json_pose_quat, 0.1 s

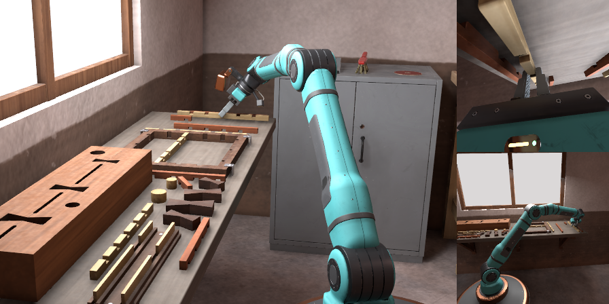R 429 -944 28, 63 -11 -77, 18 98 0, 14. Camera 369 1407 546, 2 -96 -28, -100 -2 1
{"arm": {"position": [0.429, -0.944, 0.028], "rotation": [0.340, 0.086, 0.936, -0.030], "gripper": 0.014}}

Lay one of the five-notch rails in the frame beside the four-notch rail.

{"arm": {"position": [0.436, -0.929, 0.058], "rotation": [0.342, 0.110, 0.932, -0.039], "gripper": 0.000}}
